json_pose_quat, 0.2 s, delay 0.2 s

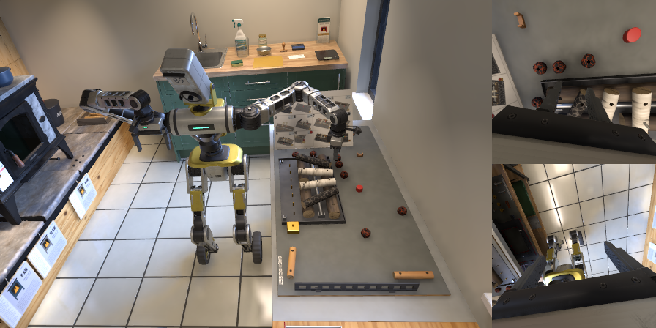R 303 -157 339, 0 0 -100, 0 -100 0, 110. L 107 615 124, -10 5 -99, 94 -33 -11, 45. Base. Camera 1377 326 1037, -80 -9 -60, -4 100 -9
{"right": {"position": [0.303, -0.157, 0.339], "rotation": [0.000, -1.000, 0.000, 0.000], "gripper": 0.110}, "left": {"position": [0.107, 0.615, 0.124], "rotation": [0.048, -0.814, -0.579, 0.027], "gripper": 0.045}, "base": [0.000, 0.000, 0.000]}

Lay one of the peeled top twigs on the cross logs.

{"right": {"position": [0.303, -0.157, 0.340]}, "left": {"position": [0.114, 0.725, 0.123], "rotation": [0.019, -0.747, -0.665, 0.008], "gripper": 0.042}}
